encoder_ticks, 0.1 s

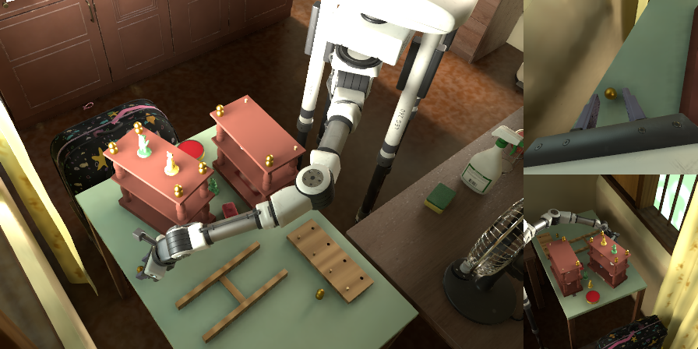R joints -15 82 104 62 -108 -44 -148, 887 -291 40, 17 -52 -84, -94 -33 1, 41. Torso joints 665. Base. Camera 1296 242 1276, -56 -26 -79, -49 87 5
1877,2983,3235,2757,822,1546,364,41,665,0,0,2048

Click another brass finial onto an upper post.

1903,2960,3229,2716,826,1550,381,41,665,0,0,2048
